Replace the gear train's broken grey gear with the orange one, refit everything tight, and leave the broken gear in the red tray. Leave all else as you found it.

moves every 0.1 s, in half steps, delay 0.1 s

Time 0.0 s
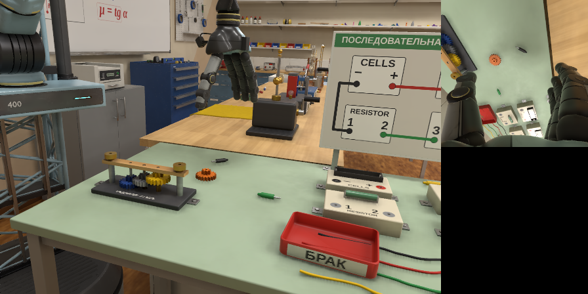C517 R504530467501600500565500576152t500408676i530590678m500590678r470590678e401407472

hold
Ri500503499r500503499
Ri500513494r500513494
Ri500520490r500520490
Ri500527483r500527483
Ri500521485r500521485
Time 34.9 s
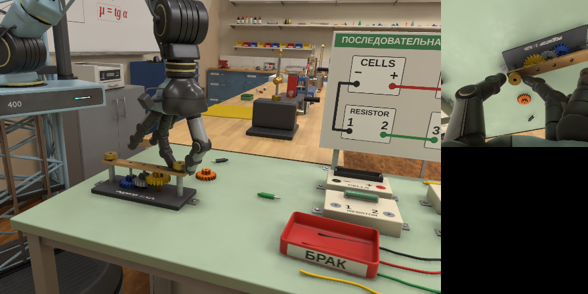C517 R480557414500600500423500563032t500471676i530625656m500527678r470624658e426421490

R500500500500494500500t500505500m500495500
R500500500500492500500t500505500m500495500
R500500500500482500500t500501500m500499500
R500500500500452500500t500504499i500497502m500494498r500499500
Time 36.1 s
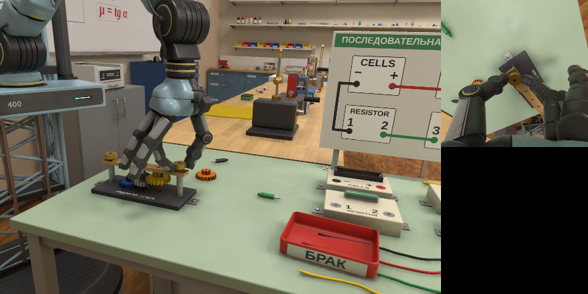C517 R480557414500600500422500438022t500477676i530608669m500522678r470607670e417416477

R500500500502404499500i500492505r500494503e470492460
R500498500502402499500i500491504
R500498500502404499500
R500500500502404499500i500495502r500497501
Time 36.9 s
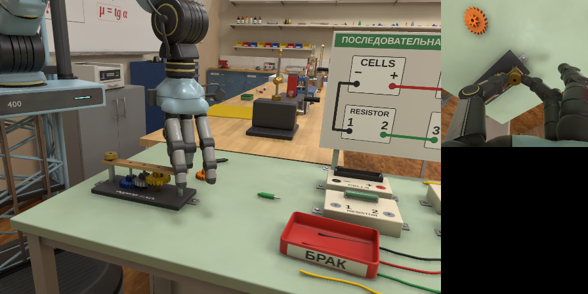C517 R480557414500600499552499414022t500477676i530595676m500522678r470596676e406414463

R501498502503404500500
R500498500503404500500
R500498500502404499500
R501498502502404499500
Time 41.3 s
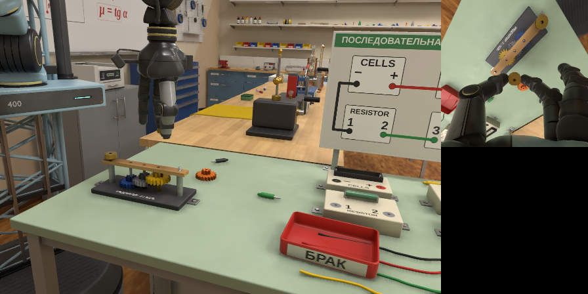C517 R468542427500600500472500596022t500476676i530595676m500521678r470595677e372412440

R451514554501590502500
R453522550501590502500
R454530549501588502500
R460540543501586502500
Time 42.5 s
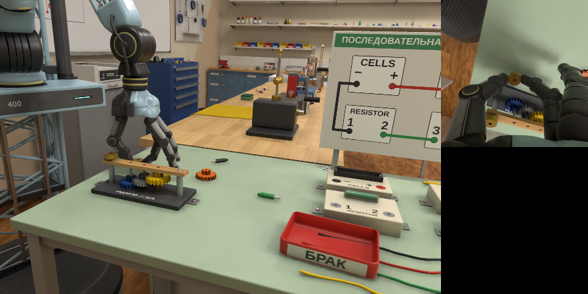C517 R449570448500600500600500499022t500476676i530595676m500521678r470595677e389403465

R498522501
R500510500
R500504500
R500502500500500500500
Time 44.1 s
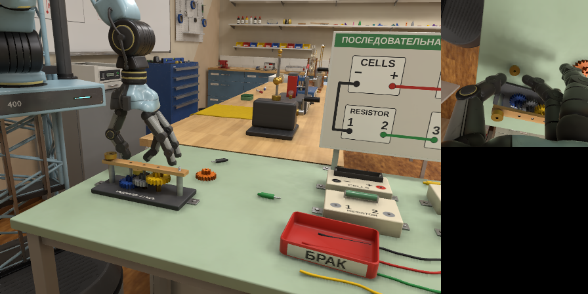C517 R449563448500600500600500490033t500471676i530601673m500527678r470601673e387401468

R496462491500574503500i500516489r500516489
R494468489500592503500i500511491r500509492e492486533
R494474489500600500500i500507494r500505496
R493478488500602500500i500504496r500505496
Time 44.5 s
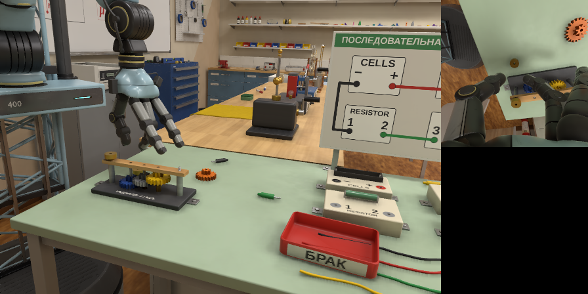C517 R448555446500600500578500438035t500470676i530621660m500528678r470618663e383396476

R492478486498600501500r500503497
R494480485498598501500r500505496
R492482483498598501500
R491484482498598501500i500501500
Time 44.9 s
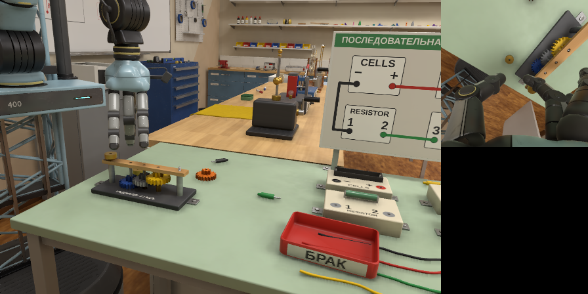C517 R446551443500600500515500401035t500470676i530624657m500528678r470623659e382394482

R490486480498596501500
R490488477500596500500
R490488477500596500500
R489490478498596501500
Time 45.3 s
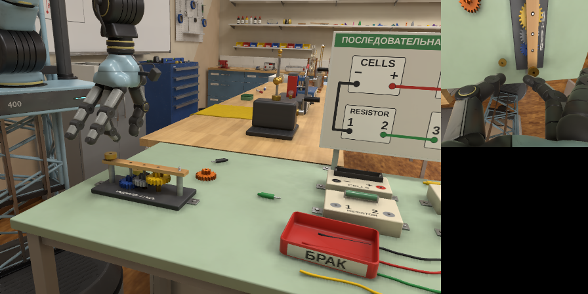C517 R444548438500600500445501416035t500470676i530625657m500528678r470624657e383394487

R489494478498596501500
R489496478498596501500
R489498476498598501500
R489498476498600501500e513504508
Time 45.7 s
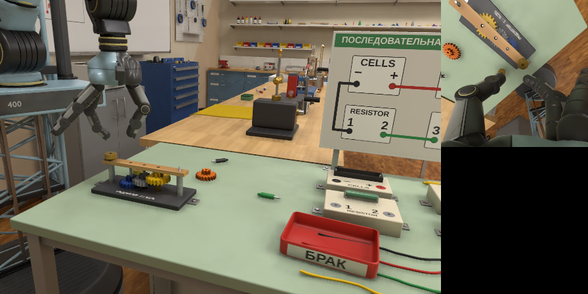C517 R441547434500600500404500474035t500470676i530625657m500528678r470624657e385394490

R489500476498600501500
R489506478498592501500
R492512486498582501500
R496516491498564501500
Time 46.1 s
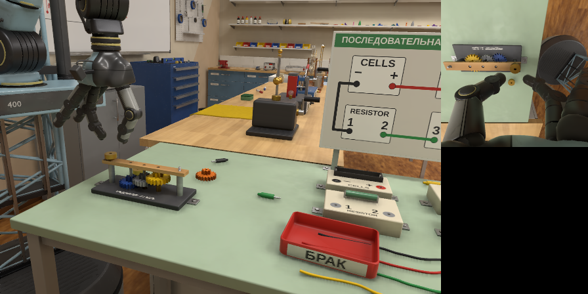C517 R439547429500600500410500543035t500470676i530625657m500528678r470625657e389395492

R496514495500544500500
R498510497500522500500
Re512504506
R500500500500500500500
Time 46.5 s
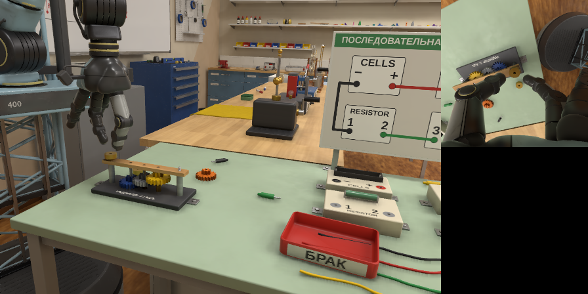C517 R439550428500600500426500567035t500470676i530625657m500528678r470624657e393397493

hold
hold
hold
hold
R500506500
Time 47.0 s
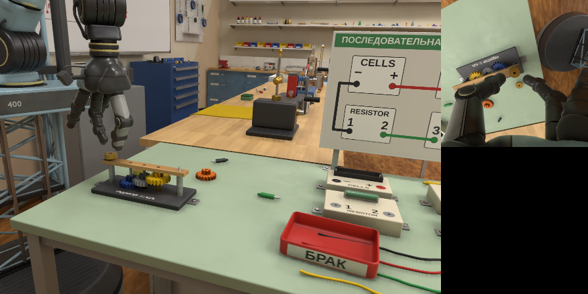C517 R439550428500600500425500567035t500470676i530625657m500528678r470624657e394397493

R500512500
R499520498
R499524498
R500526500
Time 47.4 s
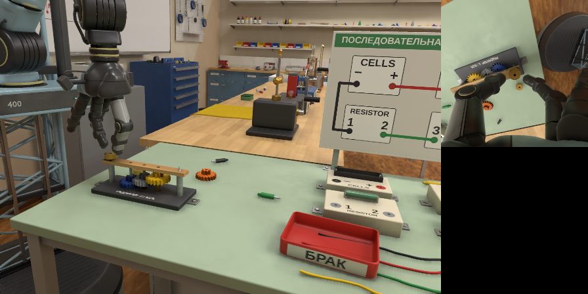C517 R439553428500600500425500567035t500470676i530625657m500528678r470624657e396398493

R500520500
R500512500
R498506501
hold
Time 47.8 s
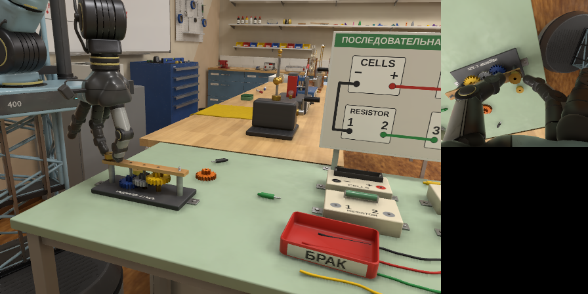C517 R439557428500600500425500567035t500470676i530625657m500528678r470624657e398400491

hold
hold
R499500498500498500500t500504500m500496500
R500500500500496500500t500505500m500495500
R500500500500496500500t500505500m500495500
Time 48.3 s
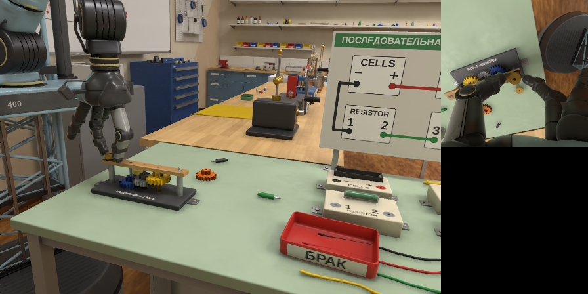C517 R438557428500600500425500566031t500471676i530625657m500526678r470624657e398400491

R500500500500494500500t500505500m500495500
R500500500500490500500t500505500m500494500
R500500500500482500500t500502500m500497499
R500500500500450500500t500505498i500498502m500490496r500496503
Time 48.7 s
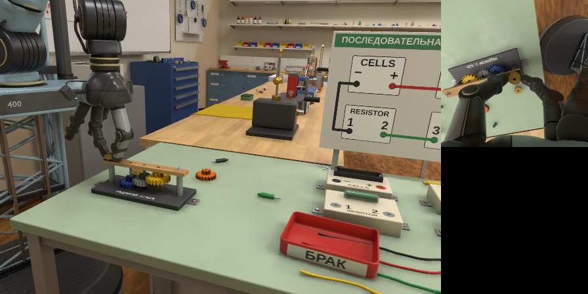C517 R439557428500600500421500561024t500476676i530625657m500523679r470624657e398400490

R500500500500418500500t500510496i500493506m500484493r500493506
R499500498502402499500t500511495i500492507m500482493r500493506
R500498500502400499500t500512496i500492507r500492506
R500498500502400499500i500492506m500482494r500492506
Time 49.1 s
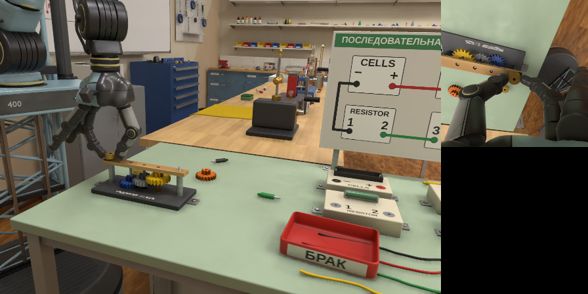C517 R438557428500600500400500506021t500476676i530618663m500521678r470618663e395399486

R500498500502402499500i500492506r500492506
R500498500502402499500i500493505r500492505
R500498500502404499500i500495504r500492505
R500500500502404499500i500498501r500493504e473498470
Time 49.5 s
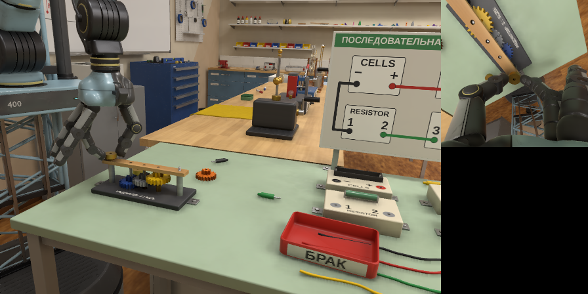C517 R439557428500600500422500437021t500476676i530609669m500521678r470607670e390398481

R499500498502404499500m500482493r500493504
R499498498502404499500
R500500500502404499500
R500500500502404499500i500504497r500497501
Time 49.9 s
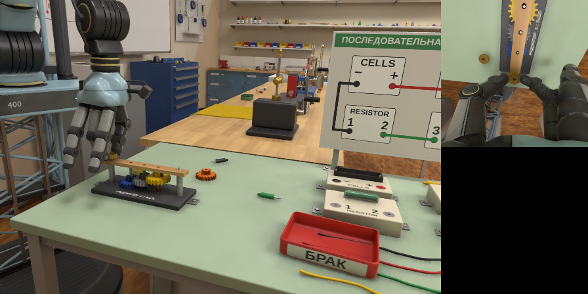C517 R439557428500600500483500402021t500476676i530603673m500521678r470600674e384398475

R500498500502404499500
R500498500502404499500r500497501
R499500498502404499500r500497501
R499500498502404499500
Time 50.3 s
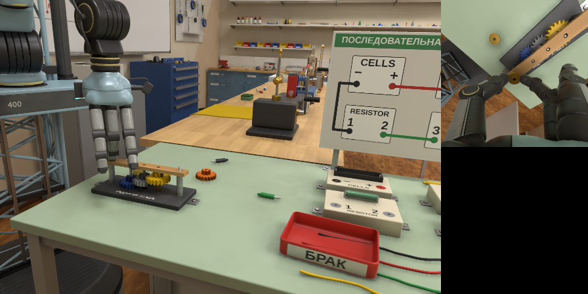C517 R439557428500600500552500415021t500476676i530602674m500521678r470597675e380398470

R500498500502404499500e473504468
R499498498500402500500
R500500497500400500500
R502500499502400499500
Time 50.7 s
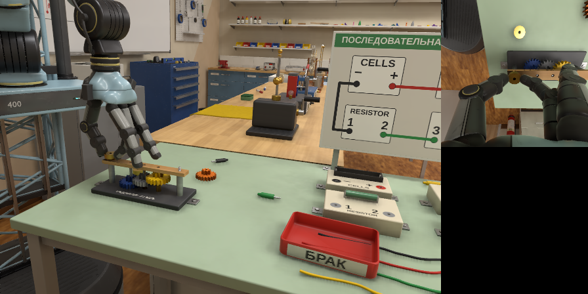C517 R439557428499600500596500471021t500476676i530602674m500521678r470595676e375398464

R500498497502400499500
R500498497502400499500
R500498497502400499500
R500498497502400499500
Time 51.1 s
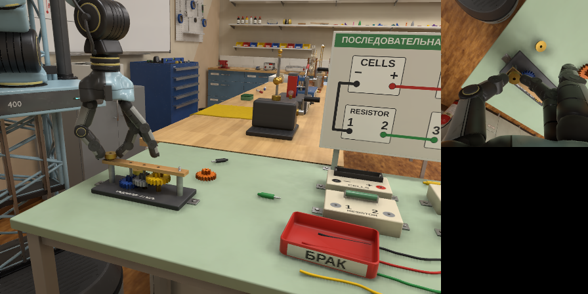C517 R439557428500600500590500544021t500476676i530602674m500521678r470595676e370400457

R500498497500398497500e467514460
R500498497499398498500
R500498497500400500500
R502498499500400500500
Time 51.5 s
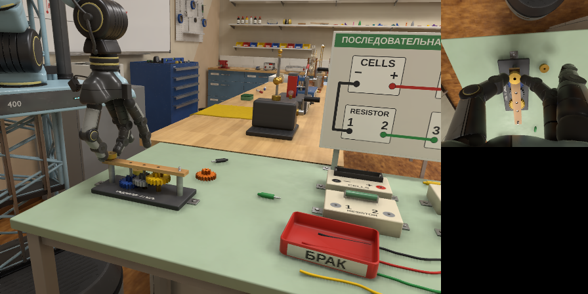C517 R438557428500600500535500594021t500477676i530602674m500522678r470595676e363403450

R502498499502400499500
R502498499502400499500e464528452
R502498499502400499500
R502498499500398500500
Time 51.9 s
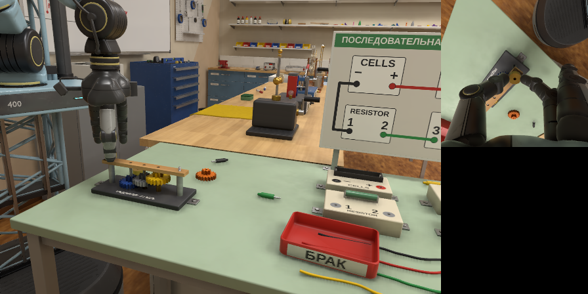C517 R438557428500600500462500592021t500477676i530602674m500522678r470595676e356407441

R502498499499400498500
R502498499502402499500
R500498497502412499500
R500500497500448500500
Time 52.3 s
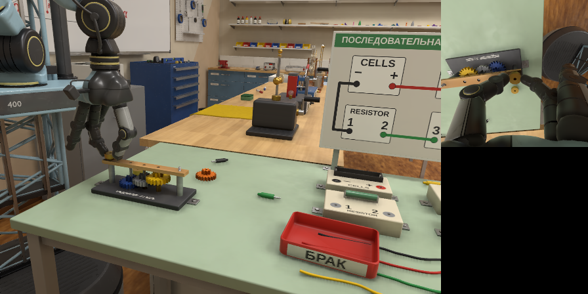C517 R438557428500600500410500543021t500478676i530602674m500522678r470595676e349414431

R502498499
R502498499500498500500
hold
hold
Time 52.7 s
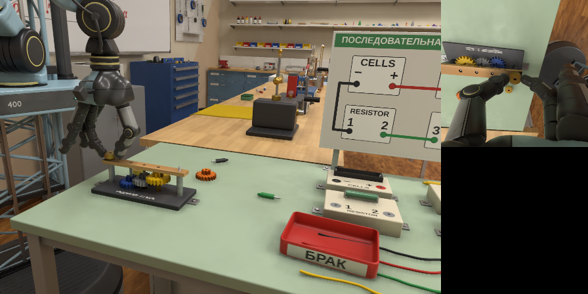C517 R438557428500600500404500528021t500478676i530602674m500522678r470595676e347417428

R500500500500500500500
hold
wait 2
R500500500500500500500
hold
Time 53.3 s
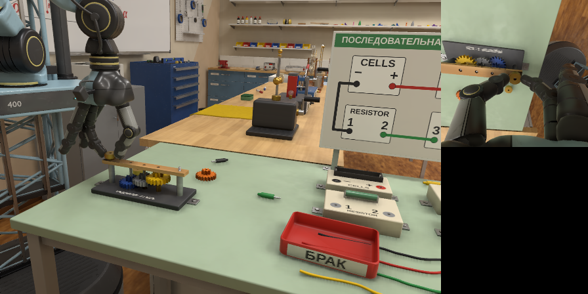C517 R438557428500600500404500527021t500478676i530602674m500522678r470595676e347417428

hold
hold
R502498499500506500500t500509497i500506497m500483494
R500498497500510500500t500504499i500503498m500492498
R500498497500516503500t500499500i500499500m500499500
